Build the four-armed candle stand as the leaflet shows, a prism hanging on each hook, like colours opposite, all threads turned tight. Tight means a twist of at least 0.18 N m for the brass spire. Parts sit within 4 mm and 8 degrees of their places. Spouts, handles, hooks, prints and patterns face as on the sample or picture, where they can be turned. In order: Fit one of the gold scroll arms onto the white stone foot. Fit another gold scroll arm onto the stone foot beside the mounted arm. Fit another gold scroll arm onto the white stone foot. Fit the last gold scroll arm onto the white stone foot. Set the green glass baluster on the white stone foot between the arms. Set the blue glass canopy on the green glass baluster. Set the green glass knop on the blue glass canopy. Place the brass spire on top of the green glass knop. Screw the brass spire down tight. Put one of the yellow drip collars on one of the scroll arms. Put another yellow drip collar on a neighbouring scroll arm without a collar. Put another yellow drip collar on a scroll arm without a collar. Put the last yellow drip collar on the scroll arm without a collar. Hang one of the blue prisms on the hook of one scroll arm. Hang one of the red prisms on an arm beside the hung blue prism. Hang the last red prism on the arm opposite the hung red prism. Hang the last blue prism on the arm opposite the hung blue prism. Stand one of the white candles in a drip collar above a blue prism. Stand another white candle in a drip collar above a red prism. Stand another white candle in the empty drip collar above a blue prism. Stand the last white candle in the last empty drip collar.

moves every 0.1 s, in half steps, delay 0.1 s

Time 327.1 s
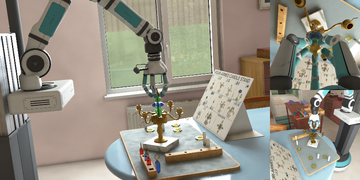C510 R522572622500600499538501592034t500475646i524492647m515520647r486520646l476493647e444447603

R498492498500502500500t500497501i502499500m502502500r498502501l498499500
R498472498502504500500t500494501i505498500m504505500r496505501l494498500
R500452500t500491500i508497500m505507500r495508500l491497500
R502442502500498498500t500491500i509497500m506508500r494508500l491497500
R506442509500496500500
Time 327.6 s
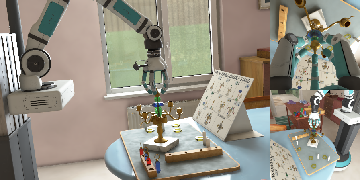C510 R522565622501600500539500592048t500468647i530490647m518525647r482525647l470490647e439445602

R512456522500496500500m502503500r498503500
R520474535500494500500
R526494548500494500500
R530512560500494500500
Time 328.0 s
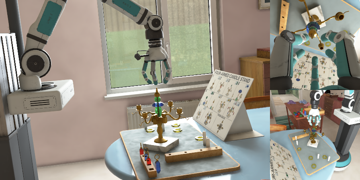C510 R525558627501600500536500593057t500463647i535489647m521529647r479529647l466489647e439445603

R529534568
R526548575502496500500
R522558575
R520562574502498500500
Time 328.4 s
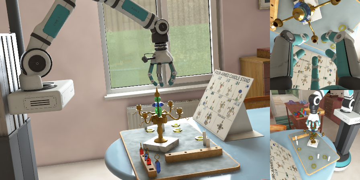C510 R532564643500600499533500594057t500463647i535489647m521530647r479530647l465489647e449452611

R515566570
R511570569
R510576563500498498500
R509580555
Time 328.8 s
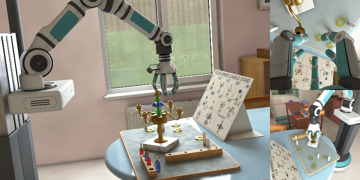C510 R537582661500600500532500595057t500463647i535489647m521530647r479530647l465489647e461466623

R509586543502496500500
R511592531502492500500
R512596522502490500500
R515594516502490498500
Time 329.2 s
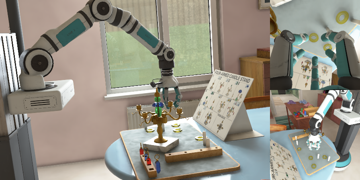C510 R539599669500600499529501596057t500463647i535489647m521530647r479530647l465489647e467477629

R523588506502488498500
R529580501502488500500
R525566502
R517548505
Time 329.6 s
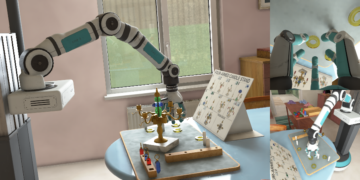C510 R545619672500600500520500598057t500463647i535489647m521530647r479530647l465489647e474494632

R509522503502498498500
R502504500
hold
hold
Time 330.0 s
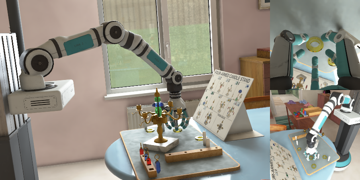C510 R547626673500600501519499598057t500463647i535489647m521530647r479530647l465489647e476501633

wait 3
R500496498
hold
hold
R498498498
R498508498
R498520498498500500500
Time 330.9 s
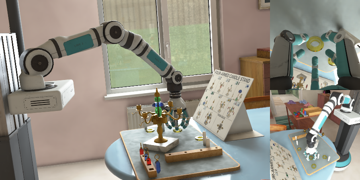C510 R547626673500600501519499598057t500463647i535489647m521530647r479530647l465489647e476501633

R500522498
R498516498
R498508498
hold
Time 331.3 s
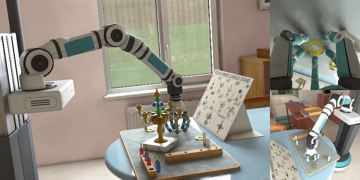C510 R547630673500600500519500598057t500463647i535488647m521529647r479529647l465489647e477505634

hold
Rt500504500i497501500m498497500r502497500l504501500
Rt500506500i495502500m497496500r503496500l505501500
Rt500506500
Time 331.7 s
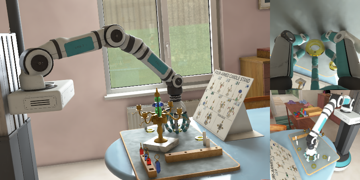C510 R547630673500600500519500598054t500465647i534489647m521528647r479528647l467489647e477505634

Rt500506500i495502500m497496500r503496500l505502500
Rt500506500i495502500m497496500r503496500l505502500
Rt500506500i495502500m497496500r503496500l505502500
Rt500503499i497501499m498497499r502497499l503501499
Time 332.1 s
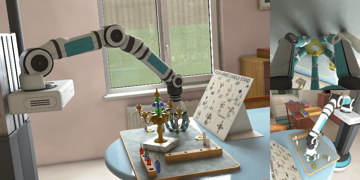C510 R547630673500600499519501598045t500471648i529491647m518525647r482525647l472491647e477505634

Rt500506496i493502496m495493496r505493496l507502496
Rt500508496i490503495m494491495r506491495l510503495
R498502498i491503496m494492496r506492496l509503496
R497490496
R495470497
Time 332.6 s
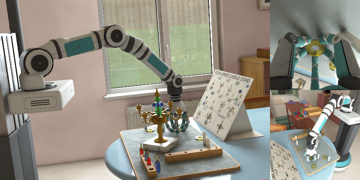C510 R547631673500600500519500598043t500471647i528491646m518524646r483524646l472491646e477504634

R487444494
R470420489502500500500
R451412486502502500500
R438416482502504498500
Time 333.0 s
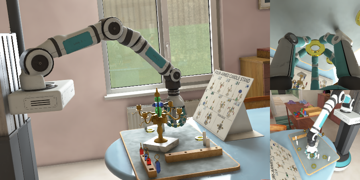C510 R543618671500600501519499598043t500471647i528491646m518524646r483524646l472491646e472488632

R428426479502502498500
R418436479
R409442478500500502500
R409444476
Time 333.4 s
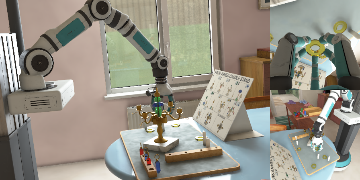C510 R527602667502600502520498598043t500471647i528491646m518524646r483524646l472491646e459468627

R412442472498498502500
R418438467496498503500
R426434457496498503500
R439434447499498504500
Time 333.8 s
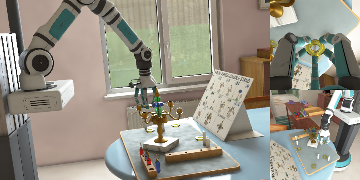C510 R508590661501600500519499598043t500471647i528491646m518524646r483524646l472491646e445452621

R453444435498498502500
R467458424
R482470414
R494480402500502502500
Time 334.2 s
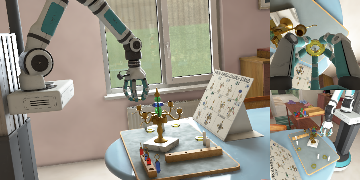C510 R499580649501600500518500598043t500471647i528491646m518524646r483524646l472491646e436445612

R503486394
R511490393502502500500
R517494394502502498500
R522496395
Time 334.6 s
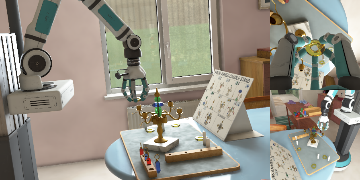C510 R500576624500600502520498598043t500471647i528491646m518524646r483524646l472491646e431441601

R523502403500502498500
R521510416
R516520437500502498500
R512528460
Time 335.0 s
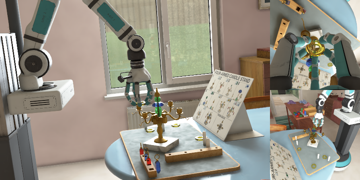C510 R504578604501600503521497598043t500471647i528491646m518524646r483524646l472491646e434442595

R505524479
R501510492500500498500
hold
hold
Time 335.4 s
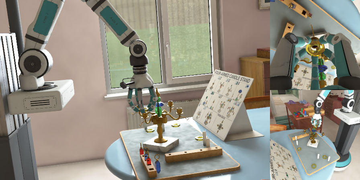C510 R506582600502600503521497598043t500471647i528491646m518524646r483524646l472491646e437443595

R498498498
R500500498
R499502496
R499506496498500500500
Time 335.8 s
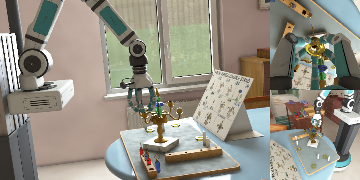C510 R506582600502600502521497598043t500471647i528491646m518524646r483524646l472491646e437443595

R498508498
R498512500
R498516498
R500518498
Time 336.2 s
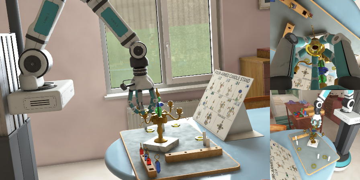C510 R506585600502600501521498598043t500471647i528491646m518524646r483524646l472491646e440444595

R500518500
R498514500
hold
hold
